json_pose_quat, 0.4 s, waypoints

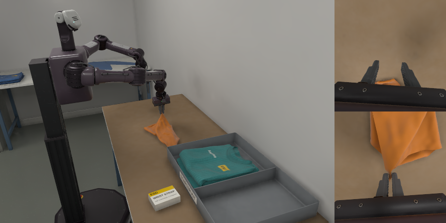R 572 57 900, 5 22 -97, -100 1 -4, 7. L 519 302 973, 0 -17 -99, 100 0 0, 49. Base. Camera 107 -1569 1645, 27 87 -40, 95 -32 -5
{"right": {"position": [0.572, 0.057, 0.900], "rotation": [0.096, -0.700, 0.704, 0.064], "gripper": 0.007}, "left": {"position": [0.519, 0.302, 0.973], "rotation": [0.061, 0.706, 0.703, -0.059], "gripper": 0.049}, "base": [0.000, 0.000, 0.000]}

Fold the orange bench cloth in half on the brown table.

{"right": {"position": [0.570, 0.047, 0.914], "rotation": [0.099, -0.698, 0.707, 0.058], "gripper": 0.004}, "left": {"position": [0.519, 0.295, 0.972]}}
